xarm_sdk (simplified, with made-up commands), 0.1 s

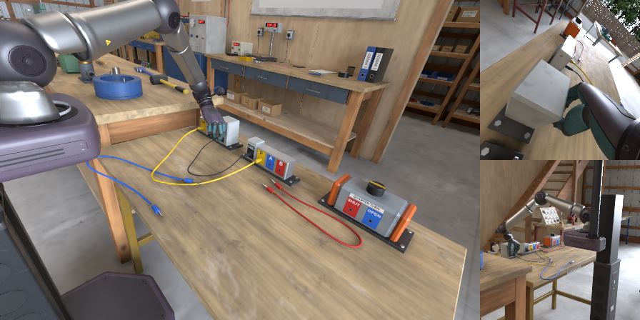R 624 124 50, 4 -1 -100, -5 -100 0, 14, tips 14 32 124, 24 61 125, 7 60 125, -10 41 56, -22 41 51. Base. Camera 53 -588 460, 62 61 -49, 73 -68 9
arm.set_servo_cartesian([623.9, 124.1, 49.9, 179.7, -2.5, -2.7])
arm.set_gripper_position(122)
arm.move_thumb(14.2, 32.0, 124.0)
arm.move_index(23.8, 61.5, 125.0)
arm.move_middle(6.6, 60.2, 125.2)
arm.move_ring(-10.2, 41.0, 56.5)
arm.move_little(-21.9, 41.4, 51.4)
base.move(0.0, 0.0, 0.0)

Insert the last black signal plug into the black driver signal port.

arm.set_servo_cartesian([615.0, 114.9, 73.9, 180.3, -4.4, -1.7])
arm.set_gripper_position(205)
arm.move_thumb(15.2, 28.0, 124.0)
arm.move_index(23.8, 65.5, 125.0)
arm.move_middle(6.6, 65.8, 125.4)
arm.move_ring(-10.2, 40.0, 63.5)
arm.move_little(-21.8, 39.6, 55.3)
base.move(0.0, -0.1, 0.0)
